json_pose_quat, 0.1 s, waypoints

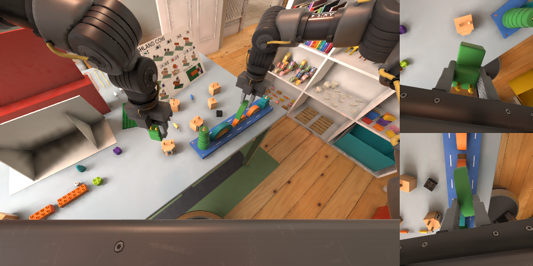R 596 -198 171, 0 0 -100, -62 -79 0, 23. L 399 135 232, 0 0 -100, -24 -97 0, 38. Base. Head 0 55. Camera 122 0 623, 57 0 -82, 0 -100 0
{"right": {"position": [0.596, -0.198, 0.171], "rotation": [0.001, -0.945, 0.327, 0.000], "gripper": 0.023}, "left": {"position": [0.399, 0.135, 0.232], "rotation": [0.001, -0.992, 0.123, 0.000], "gripper": 0.038}, "base": [0.000, 0.000, 0.000], "head": [-0.001, 0.960]}

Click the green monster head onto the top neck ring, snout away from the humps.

{"right": {"position": [0.620, -0.206, 0.099], "rotation": [0.002, -0.897, 0.441, -0.002], "gripper": 0.000}, "left": {"position": [0.400, 0.135, 0.232], "gripper": 0.000}, "head": [-0.014, 0.958]}
